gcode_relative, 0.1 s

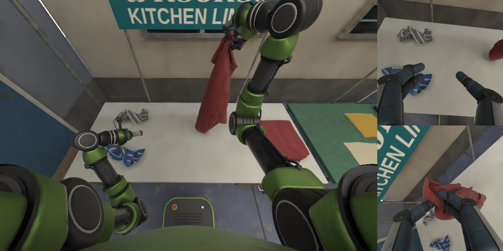R 652 -164 1480, 70 6 -71, -44 -75 -50, 0, tips 0 -12 143, 12 2 146, -12 4 145. L 462 298 1121, 64 -1 -77, -1 -100 0, 60, tips 0 40 145, 12 -38 146, -12 -38 147. Base. Head 0 55. Camera 106 0 1693, 57 0 -82, 0 -100 0

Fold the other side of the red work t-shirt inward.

G4 P0
